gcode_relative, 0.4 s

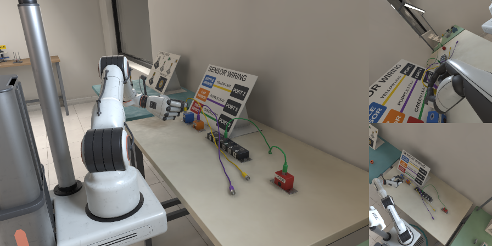R 533 485 114, 97 -7 -22, -8 -100 -2, 0, tips 26 58 155, 29 76 157, 9 64 88, -15 61 79, -31 60 71. Base. Camera -37 -744 529, 38 85 -35, 90 -43 -4

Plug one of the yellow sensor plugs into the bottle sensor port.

G91 G1 X32.8 Y34.3 Z-1.9
M100 (thumb) 0.5 2.8 -1.7
M100 (index) 0.5 -2.3 -1.9
M100 (little) 0.3 0.0 1.2
